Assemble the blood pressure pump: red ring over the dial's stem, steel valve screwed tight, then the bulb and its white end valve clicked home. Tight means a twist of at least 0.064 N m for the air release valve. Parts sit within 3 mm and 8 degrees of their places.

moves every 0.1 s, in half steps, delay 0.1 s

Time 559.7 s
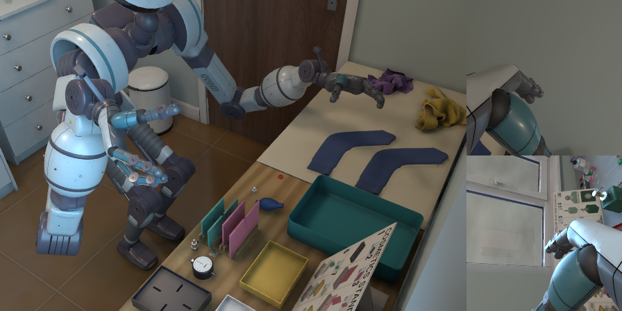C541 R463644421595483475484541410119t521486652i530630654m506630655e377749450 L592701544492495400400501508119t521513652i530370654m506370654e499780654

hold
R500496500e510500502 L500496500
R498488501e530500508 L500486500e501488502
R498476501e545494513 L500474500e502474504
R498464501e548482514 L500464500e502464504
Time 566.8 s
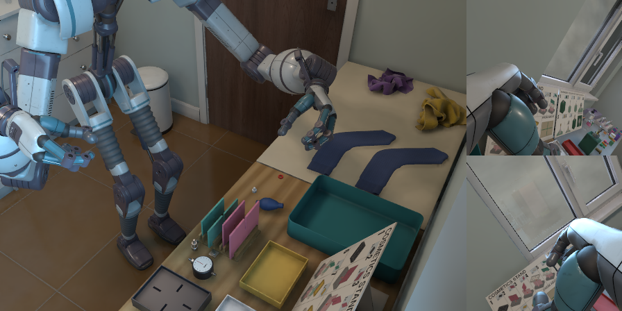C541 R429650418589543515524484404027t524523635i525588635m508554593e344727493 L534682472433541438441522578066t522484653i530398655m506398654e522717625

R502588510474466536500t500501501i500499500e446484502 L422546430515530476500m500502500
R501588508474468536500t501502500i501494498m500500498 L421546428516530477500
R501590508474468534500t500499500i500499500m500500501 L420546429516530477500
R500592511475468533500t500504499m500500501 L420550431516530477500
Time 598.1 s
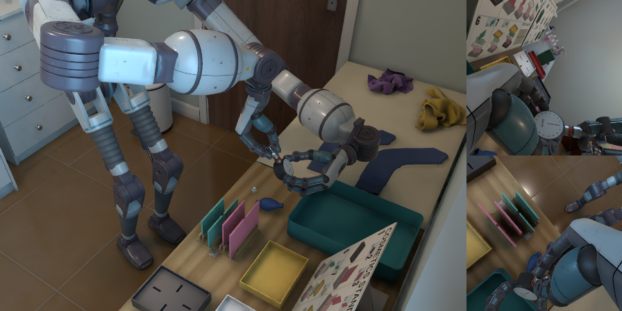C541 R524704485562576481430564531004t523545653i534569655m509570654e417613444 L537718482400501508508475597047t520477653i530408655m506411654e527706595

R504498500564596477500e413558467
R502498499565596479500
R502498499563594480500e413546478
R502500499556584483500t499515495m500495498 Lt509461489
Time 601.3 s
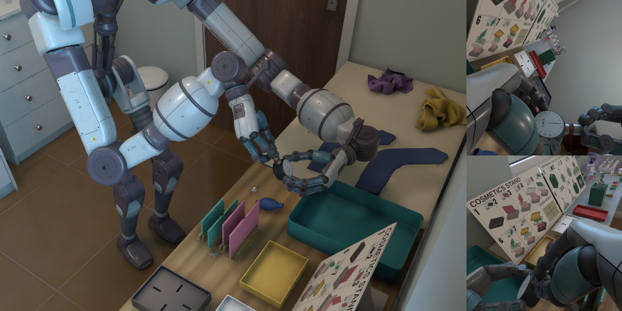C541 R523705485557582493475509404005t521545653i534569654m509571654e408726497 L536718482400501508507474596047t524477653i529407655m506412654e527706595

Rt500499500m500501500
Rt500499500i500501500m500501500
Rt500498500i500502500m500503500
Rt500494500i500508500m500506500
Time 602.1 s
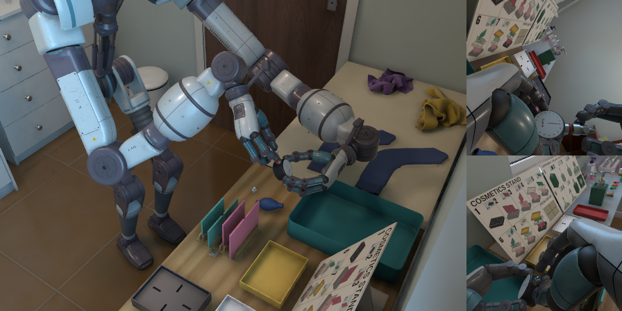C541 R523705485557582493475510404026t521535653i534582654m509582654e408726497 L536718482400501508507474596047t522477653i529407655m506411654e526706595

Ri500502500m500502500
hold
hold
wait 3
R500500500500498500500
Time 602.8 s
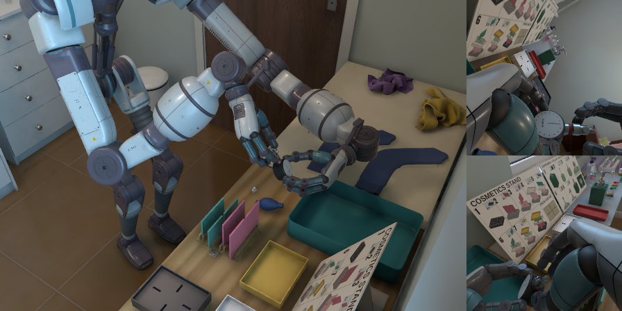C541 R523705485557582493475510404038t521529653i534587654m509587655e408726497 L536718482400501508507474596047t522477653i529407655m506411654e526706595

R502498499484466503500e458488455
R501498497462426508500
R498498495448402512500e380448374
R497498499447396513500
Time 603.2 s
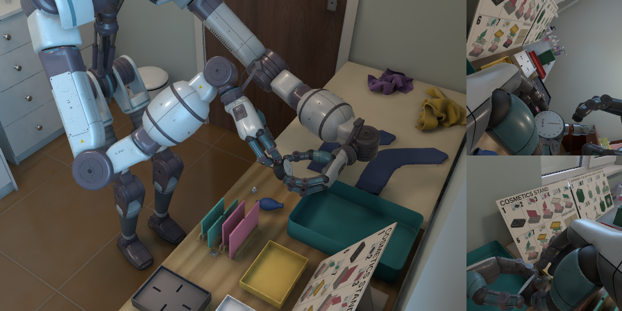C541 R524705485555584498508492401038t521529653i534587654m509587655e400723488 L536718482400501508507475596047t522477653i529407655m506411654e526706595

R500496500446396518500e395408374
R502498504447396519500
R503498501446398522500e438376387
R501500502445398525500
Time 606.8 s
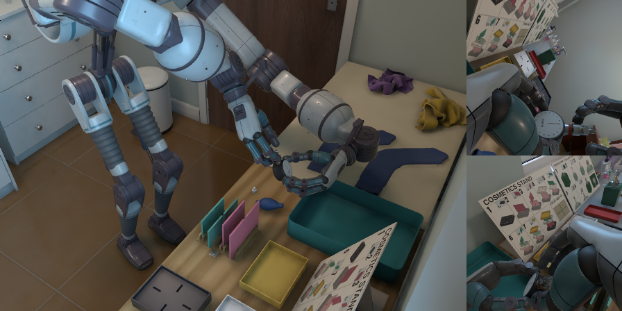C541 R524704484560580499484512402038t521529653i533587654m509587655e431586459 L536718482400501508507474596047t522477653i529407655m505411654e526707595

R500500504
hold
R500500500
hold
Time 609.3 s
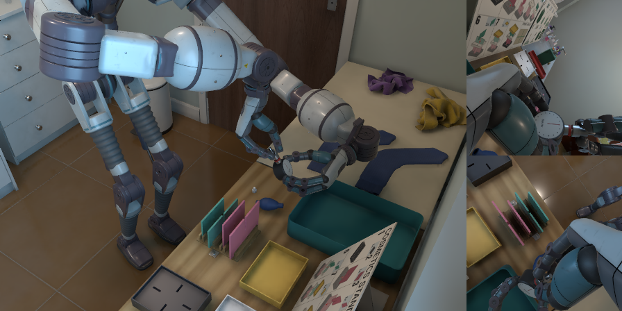C541 R524704484564575482428566520010t521543653i534568654m509579654e418608445 L536718482400501508508475596047t520477653i529407655m505411654e526706595

R499502503564596482500t502510497i498492497e420562464
R501502502564596482500t502509497i498490497
R500502504564594482500m500495498e418548473
R500500504562592481500i498492497
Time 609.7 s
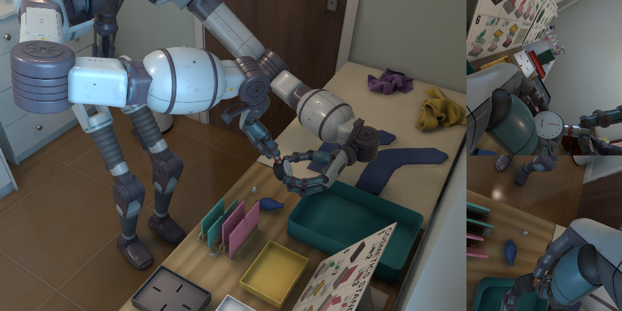C541 R524704484557578474475547585005t520547652i534568654m509575654e403620438 L536718482400501508508475596047t519477653i529407655m505411654e526706595

R502500504552578483500e434522486
R502502504543562487500e455502492
R502502504536554488500
R502504504534552489500
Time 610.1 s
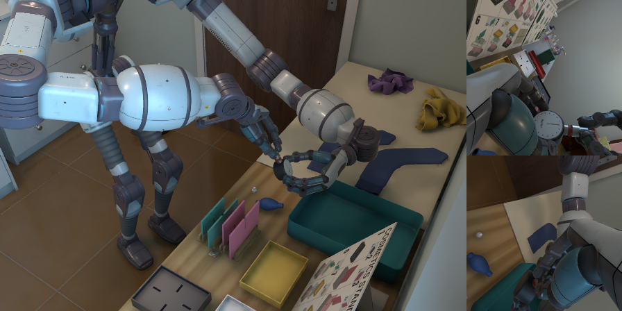C541 R524704484550582473532511594004t520546652i534567654m509574653e390624435 L536718482400501508508475596047t519477653i529407655m505411654e526706594

R502502504534550489500e455564494
R501500502533548490500e450600496
R500504500531550490500t503512497m500498499 Lt508462489i500526493m501511497
R504500498530552489500
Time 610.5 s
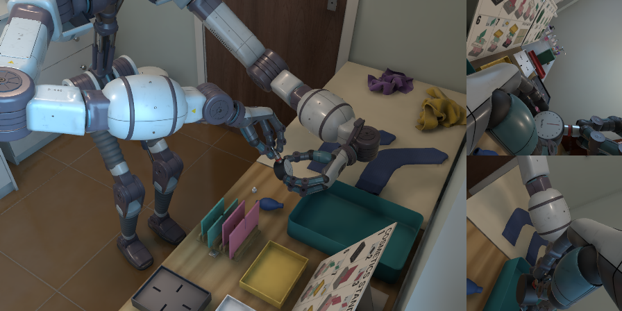C541 R524705485546586477564486576004t520545652i534567654m509574653e382634434 L537718483400501508508475596047t519477653i529407655m505411654e526706595

R504500500532552488500
R504502500534554487500
R502502499534556487500
R502502499535560486500
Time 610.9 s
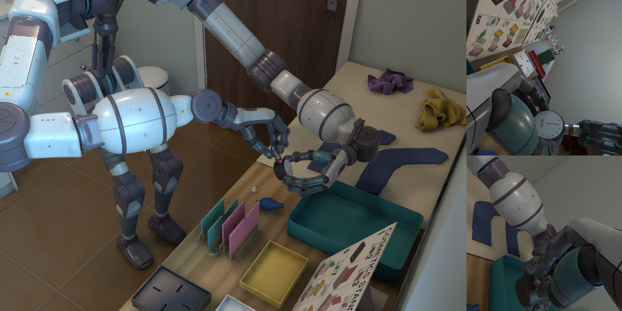C541 R524705485544588482585467542004t519546653i534567654m509574653e374657437 L537718482400501508508475596047t520477653i530407655m506411654e527706595

R504500498538564487500
R504502498542570486500
R504502500548580485500
R503504501556592483500e544634588
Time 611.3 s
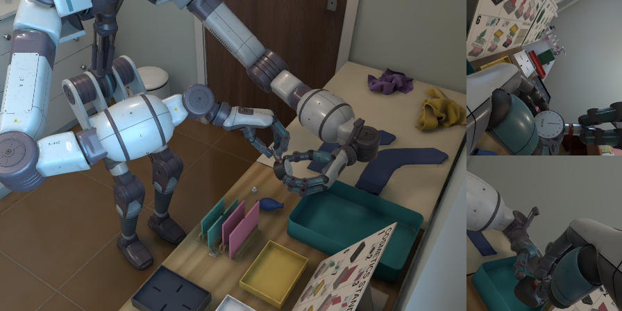C541 R524704485544589488589455490004t519546652i534567654m509574653e372682446 L537718482400501508508475596047t521477653i530407655m506411654e527706595

R502502499560598482500
R502504499558600483500t505512497e585616606
R503506501560602486500
R503504501560600486500e614586622
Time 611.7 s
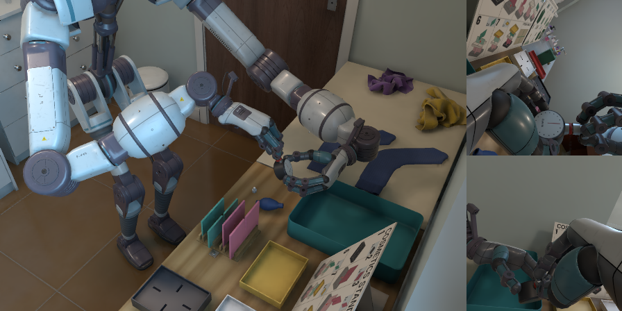C541 R524704485550587497553466422004t519546653i534567654m509575653e383707465 L537718482400501508508474596047t522477653i530407655m506411654e527706595

R503504501560598486500e615566624
R501506502556592488500e610538602
R502506504537562494500
R503504503513526501500
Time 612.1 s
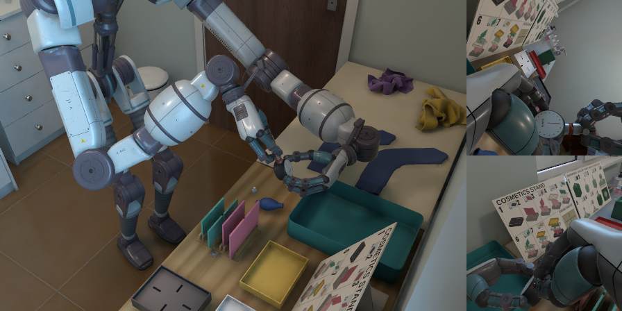C541 R525704485558581498488506401005t520546653i534567654m509576653e404722488 L537718482400501508507474596047t523477653i530407655m506411654e527706595

R501504502502506504500
hold
Rt504509497i499495498
R503504501t501503499i499498499m500498499
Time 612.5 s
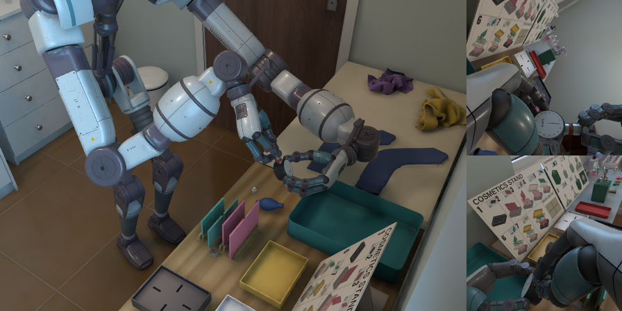C541 R525704485558581496476512404005t520546653i534567654m509576654e408722492 L537718482400501508507474596047t522477653i530407655m506411654e527706595

Rt500499500i499500500m500501500
Ri500501500
Rt501499500
R501502502t501499500i500501500m500501500
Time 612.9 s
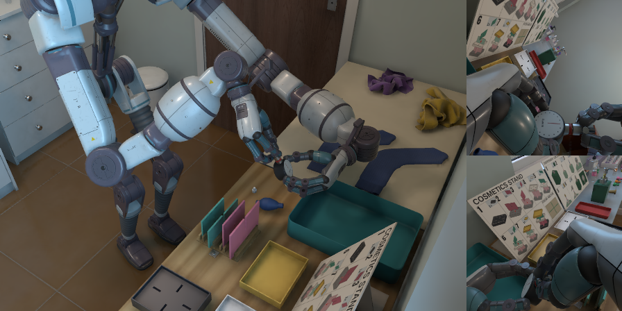C541 R525704485558582496476512404008t519545653i534569654m509577653e408722492 L537718482400501508507474596047t522477653i530407655m506411654e527706595

Rt501498500i500503500m500503500
Rt501492500i500509500m500508500
Rt502488500i501516500m500513501
Rt501488500i500520499m500513501
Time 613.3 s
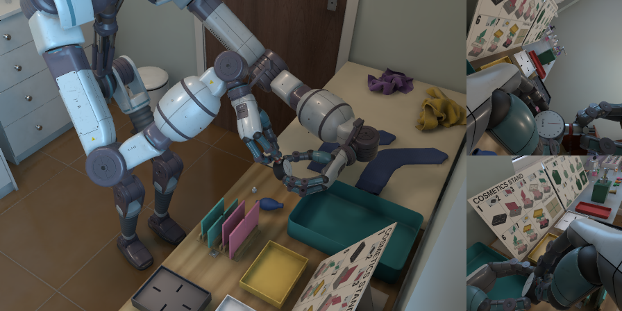C541 R525705485557582496476512404015t520542653i534572654m509581653e409722492 L536718482400501508507475596047t523477653i530407655m506411654e526706595

Rt501492500i499511500m500507500
Ri499503500m500501500
Ri500498501
Rm500498500
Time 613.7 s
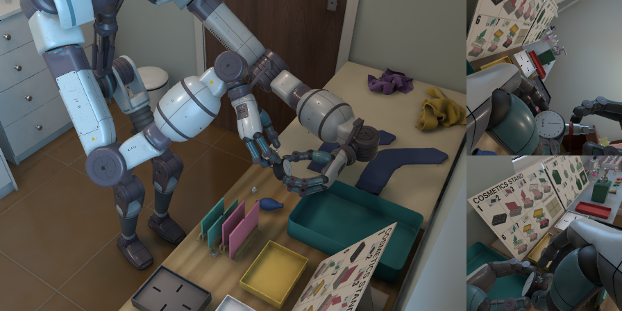C541 R525705485557582496476512404040t521530653i534589654m509592654e409722492 L536718482400501508507474596047t523477653i530407655m506411654e526706595

Rm500497500
Rm500497500
R500500500498496501500m500497501
R502498499481462506500e457480449
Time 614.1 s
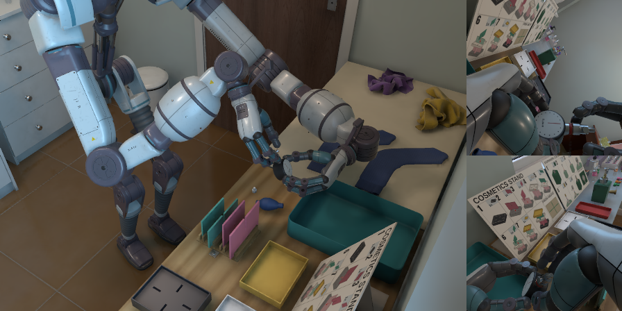C541 R525705485557582496476512404039t521529653i534588655m509589654e409722492 L536718482400501508507474596047t523477653i530407655m506411654e526706595

R501498497462420513500m500499500
R499496494451398518500e396436376
R497498497450392520500
R500496500449392523500e413406386
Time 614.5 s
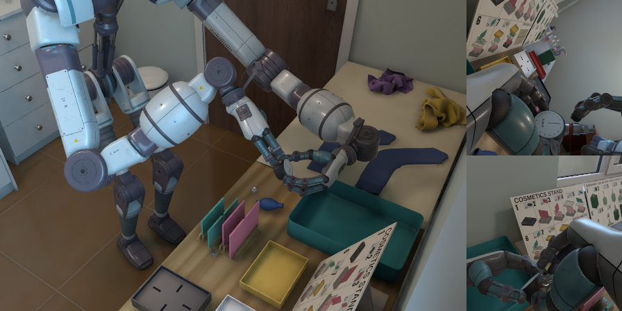C541 R525705486550587501522489403038t521529653i534587655m509587655e396715476 L536718482400501508507474596047t523477653i530407655m506411654e526706595

R503498503450392525500
R503496503448394526500e453384405 Lt503461489
R501498502446396527500
R498496501447400524500
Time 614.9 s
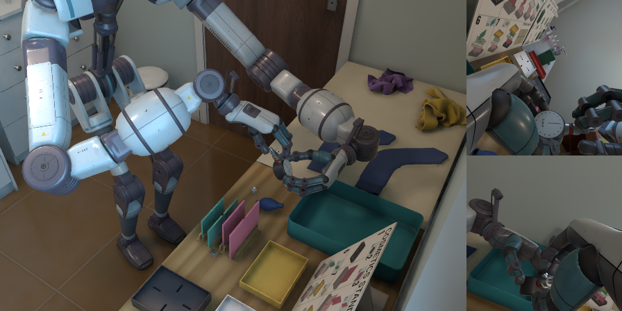C541 R525705486531595497584471454038t521529653i534587655m509587655e384694455 L536718482400501508507474596047t523477653i530407655m506411654e526706595

R498498501448404521500e498388442
R497500503449408519500
R496500502450410516500
R496500502452412515500
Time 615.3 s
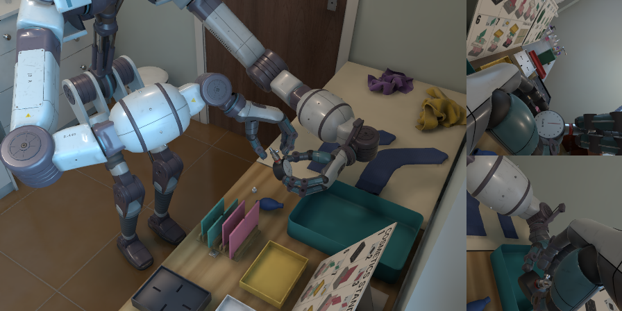C541 R524705485525594476594482528038t521529653i534587655m509587655e384671442 L536718482400501508507474596047t522477653i530407655m506411654e526706595

R497500499452414515500
R498500501452414515500
R498500501450412516500
R497500499450410516500e544436495
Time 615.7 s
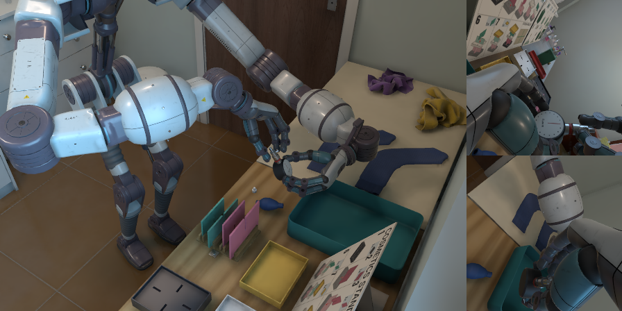C541 R524705485536585461560511579038t521529653i534587655m509587655e389656438 L536718482400501508507474596047t522477653i530407655m506411654e526706595

R497500497446408518500
R497498497442402517500
R497500497441398520500
R498500496441398520500e556440508
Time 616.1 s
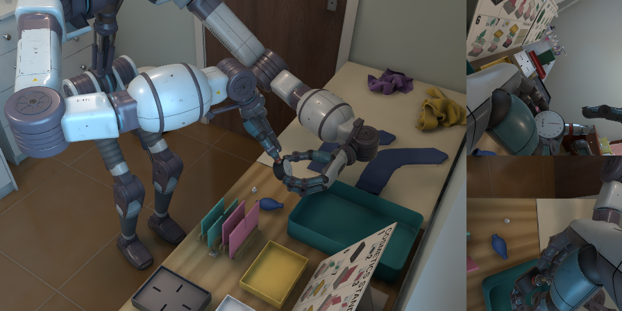C541 R524704484555573459498550587038t521529653i534587655m509587655e398644438 L536718482400501508507474596047t522477653i530407655m506411654e526706595

R499498494442398522500
R502496495441398525500
R502496495440398527500e559436519
R503496497440400527500
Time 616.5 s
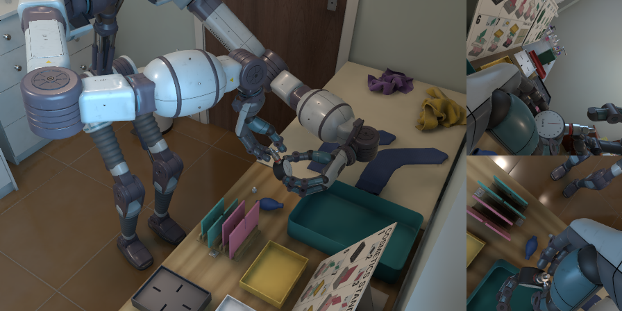C541 R525704484570567477441573535038t521529653i534587655m509587655e408632439 L536718482400501508507474596047t522477653i530407655m506411654e526707595

R503494497438402528500
R504498498435404527500e550432523
R504496500444420521500
R503498501459444516500
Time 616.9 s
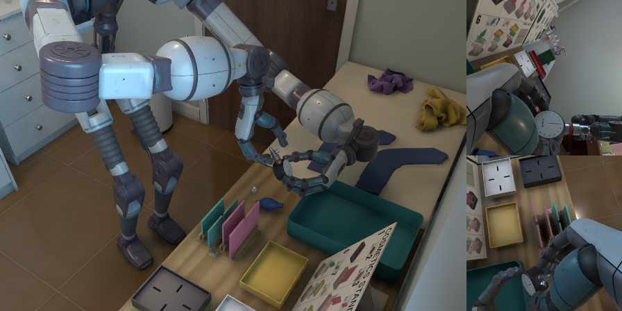C541 R525703484566575496432558455038t521529653i534587655m509587655e418619444 L536718482400501508507474596047t522477653i530407655m506411654e526706595

R500498500472462511500
R500498500477468508500e514466511
R501500502476468506500e528424527
R503500503476468506500e546372554
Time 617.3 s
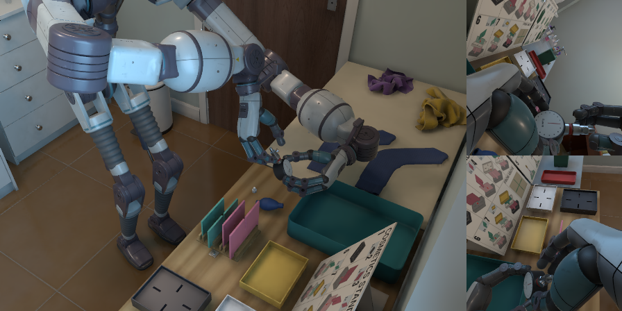C541 R525703484560580499449538423038t521529653i534587655m509587655e422611446 L536718482400501508507474596047t522477653i530407655m506411654e526706595

R502498504473464508500e561344582 Le501498502
R499496503469458510500e567348604
R498498501467456510500e565370611
R497498499467456510500e559400607
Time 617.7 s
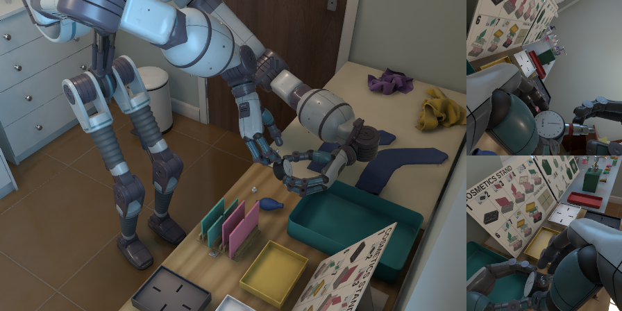C541 R526703485557582499471519406038t521529653i534587655m509587655e433583461 L536718482400501508507474596047t522477653i530407655m506411654e527706595

R499498498475466509500e542438580 Lt502462489
R497502499487484506500
hold
hold
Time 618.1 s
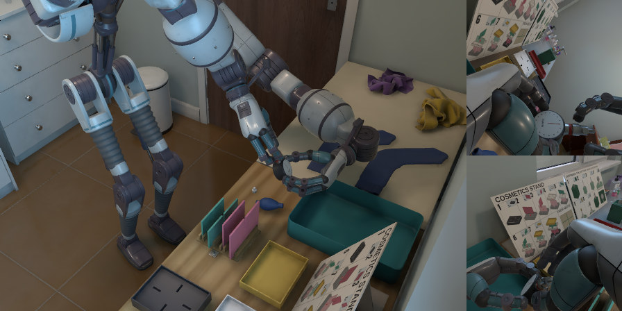C541 R525703484552585497494501400038t521529653i534587655m509587655e442569477 L536718482400501508507474596047t521477653i530407655m506411654e527706595

hold
hold
R498500505i500497500m500498500
R497500508t500503501i500494500m500495500
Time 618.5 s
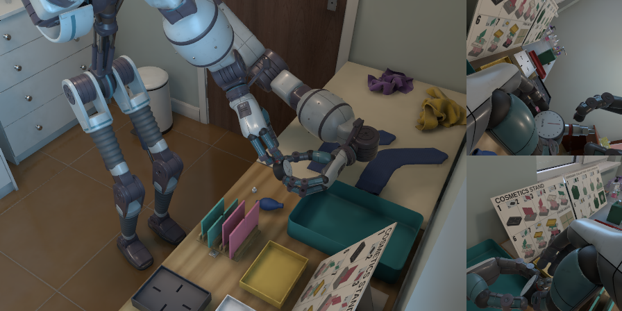C541 R525703484552585497493501400038t521529653i534587655m509587655e442569477 L536718482400501508507474596047t521477653i530407655m506411654e527706595

Ri500494500m500495500
Rt500504500i500494500m500495500
Rt500506500i500494500m500495500
Ri500494500m500495500
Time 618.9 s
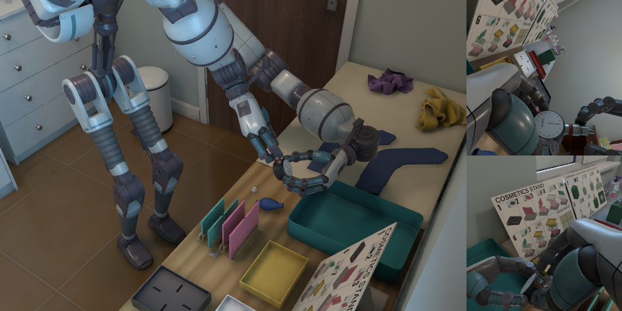C541 R525703485552585497493501400029t521532654i534581655m509582655e442569478 L536718482400501508507474596047t521477653i530407655m506411654e527706595

Rt500505500i500494500m500495500
Rt500505500i500494500m500500499
Rt500505500i500494500m500501500 Lt505462489
R500500500504508498500t500505500i500494500
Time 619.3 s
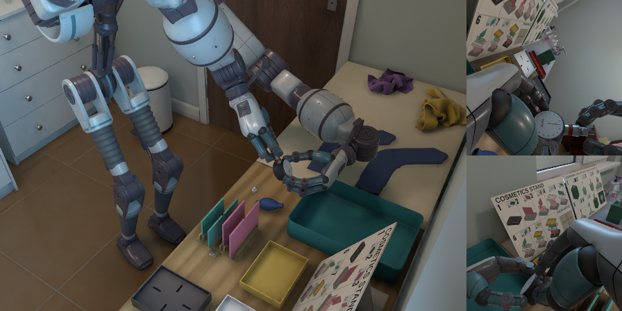C541 R525703485552585497493501400017t521538654i534573655m509578655e442569478 L536718482400501508507475596047t520477653i530407655m506411654e527706595

R500502500525540491500t500506500i500493500
R499502498548576485500t500506500i499498500
R499502498560596482500t500501499i499497499m500499499
R497504499564600482500t501506498i499496498m500496498e465548441
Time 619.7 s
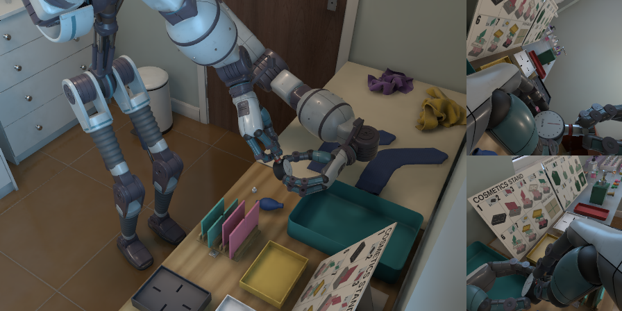C541 R525703485557582496467518407009t521544654i534567656m509580655e440572473 L536718482400501508507475596047t521477653i530407655m506411654e527706595

R497504499564600482500t502511496i499493497m500493497
R498502501562600483500t503515495i498492497m499491497e454558437
R499502503562600483500e448558438
R499502503564600482500e442560439
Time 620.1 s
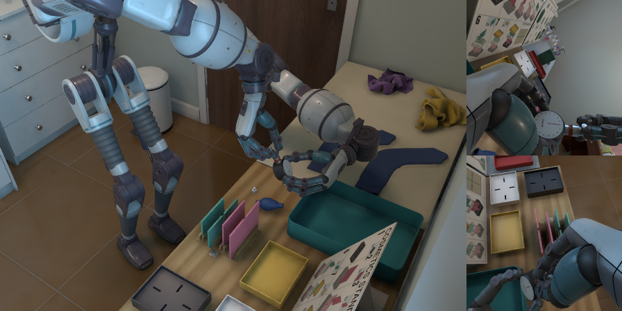C541 R525703484563577488424557467006t520546653i534566655m509578654e432582461 L536718482400501508507475596047t520477653i530407655m506411654e527706595

R499502503564600482500t504510497i498491497e433558440
R499502503564600482500 Lt508462489
R499504503564600482500e423560445
R499504503563598480500t505510497m500497499e419552451
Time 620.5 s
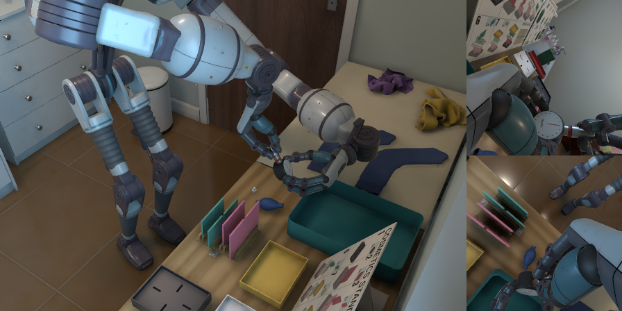C541 R525704484560576477439562549003t519548652i534566655m508575653e420594449 L536718482400501508508475596047t519477653i530408655m506411654e527706595

R502502504563598480500e418542458
R502502504563596480500e423532467
R500504504555584482500
R501506506547572483500e464486492
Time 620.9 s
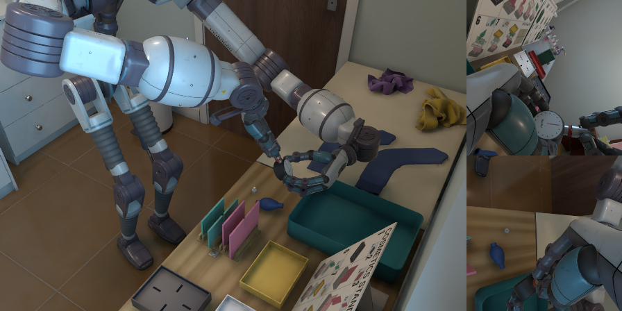C541 R524704484552581471502532595002t520547652i535566655m508574653e404601441 L537718482400501508508475597047t519477653i530408655m506411654e527705595

R503504507542566486500 Lt510461489
R504504509536554488500t505512497m501500500e533408538
R504502509530542489500
R502504505525538491500e554416552
